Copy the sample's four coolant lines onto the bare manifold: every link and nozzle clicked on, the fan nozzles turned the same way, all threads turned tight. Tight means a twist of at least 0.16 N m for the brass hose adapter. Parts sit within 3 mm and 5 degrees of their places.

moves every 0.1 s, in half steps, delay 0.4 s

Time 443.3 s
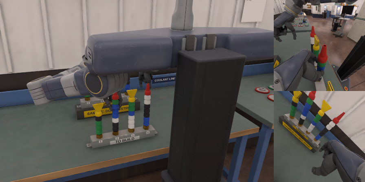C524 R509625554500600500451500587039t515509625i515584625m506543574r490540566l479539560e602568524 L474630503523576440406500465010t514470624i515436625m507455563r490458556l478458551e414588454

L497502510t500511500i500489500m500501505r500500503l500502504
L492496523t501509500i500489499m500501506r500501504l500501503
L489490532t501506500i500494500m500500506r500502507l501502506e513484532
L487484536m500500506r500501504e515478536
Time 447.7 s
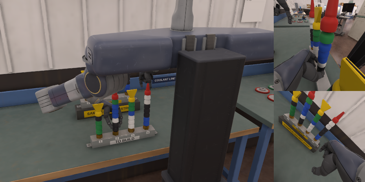C524 R510625555500600500451500587039t515509625i515584625m506543574r490540566l479539560e602569524 L474654503523576440406501465010t515472624i516436625m507456571r490460563l479461557e419598455

L502496499m500500497l500499498
Lm500500497r500499497l500499498
hold
Lt502479494m500500497l500499498
Lm500499498r499499498
hold
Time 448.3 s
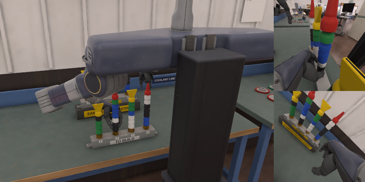C524 R510625555500600500451500587039t515509625i515584625m506543574r490540566l479539560e602569524 L474654503523576440406501465010t515472624i515437625m507456566r491460558l479459553e419598455

hold
Lm500499499r500498499
L502494499
L502492499
Lt503477492i504521492
Lt503473490i504525490
Lt504469488i505528488
Lt505466485i506532485
Lt505463483i507535482
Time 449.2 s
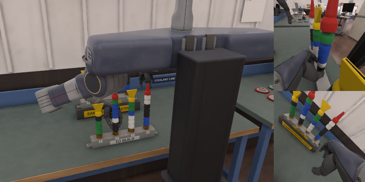C524 R510625555500600500451500587039t515509625i515584625m506543574r490540566l479539560e602569524 L474654502523576440406500465011t514471624i515436625m507455562r490457556l478459551e419598455

L502494499t502480494i503519494
L502496499t500501500i499500500
L502498499t500502500i500499500
Lt500503500i500498500
L501500502t500503500i500497500
L497500507t501507500i500492500m500501503r500501502l500501501
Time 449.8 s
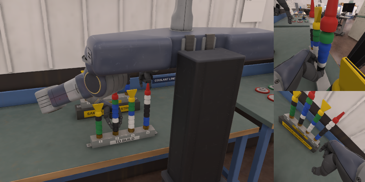C524 R510625555500600500451500587039t515509625i515584625m506543574r490540566l479539560e602569524 L474654502523576440406501465011t514471624i515436625m507455562r490457556l478459551e419598454

L493498517t501517500i500483500m500501506r500503503l501503503
L490496527t501516500i500484500r500502506l500502505
L485488535t500510500m499500506r500501504l500501503
L483480539t500503500m499500506r500500503l500500502
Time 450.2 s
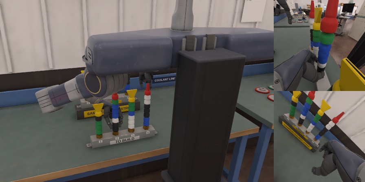C524 R510625555500600500451500587039t515509625i515584625m506543574r490540566l479539560e602569524 L474654503523576440406501465017t514476624i515433625m507455562r490457556l478459551e420598456

L485472530501498502500r500500502l500499503
L488468514504492502500m500501503r500500502e488478501
L482464505511478505500r500500502
L468462503516462508500r500500502l501500501
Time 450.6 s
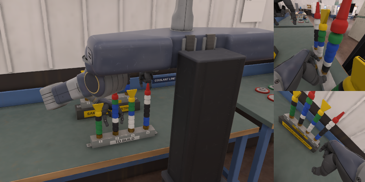C524 R510625555500600500451500587039t515509625i515584625m506543574r490540566l479539560e602569524 L471652510523576440406501465040t515491624i515416625m506456570r490459561l478461555e423595462

L455458505519448513500r500500502
L448456510522438517500r500500502l501501501e446484399
L448454512522432521500e453476399
L448456512520432525500e463468409
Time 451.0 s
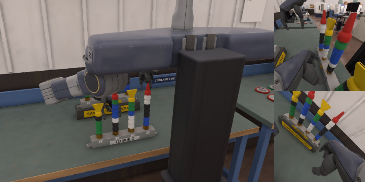C524 R510625555500600500451500587039t515509625i515584625m506543574r490540566l479539560e602569524 L468645515528580447411500454040t515491624i515416625m506457574r490460563l478460558e416592455

L450458513516432526500e469450429
L452458515512432528500e474432452
L454460515508432529500e481424479
L457464516502434528500e491454501
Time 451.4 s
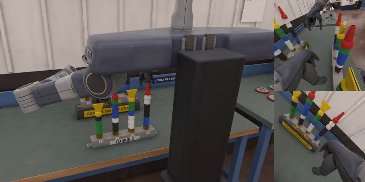C524 R510625555500600500451500587039t515509625i515584625m506543574r490540566l479539560e602569524 L456636518534591476443500418040t515491624i515416625m506457574r490460566l479461559e405587433

L458466517500436527500e498472521
L461472518498442526500e500468539
L469482515498452521500e503468547
L480496509498470514500e504490534
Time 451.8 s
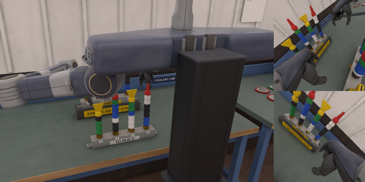C524 R510625555500600500451500587039t515509625i515584625m506543574r490540566l479539560e602569524 L445628523519598498490499400040t515491624i515416625m506457574r490460566l479461559e401573426

L491504504500484507500e504502519
L496506501500492503500
L499504498498496501500
L499502498
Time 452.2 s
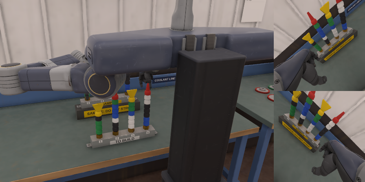C524 R510625555500600500451500587039t515509625i515584625m506543574r490540566l479539560e602569524 L436623526502600501529500404040t515491624i515416625m506457574r490460566l479461559e401568433

hold
hold
hold
hold
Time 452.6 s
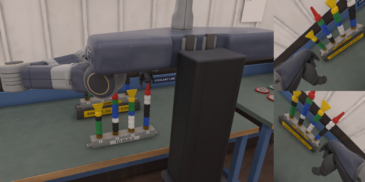C524 R510625555500600500451500587039t515509625i515584625m506543574r490540566l479539560e602568524 L435625527500600500535500406040t515491624i515416625m506457574r490460566l479461559e401568435

hold
L503500498
hold
hold
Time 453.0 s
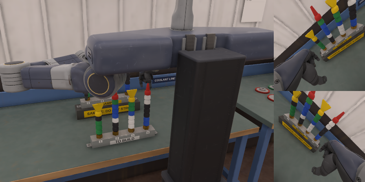C524 R510625555500600500451500587039t515509625i515584625m506543574r490540566l479539560e602568524 L435625527500600500535500406040t515491624i515416625m506457574r490460566l479461559e401568435

hold
hold
hold
hold
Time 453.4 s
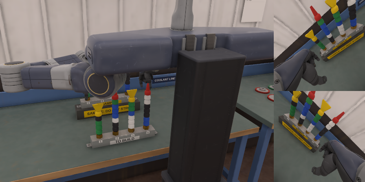C524 R510625555500600500451500587039t515509625i515584625m506543574r490540566l479539560e602568524 L435625527500600500535500406040t515491624i515416625m506457574r490460566l479461559e401568435

done
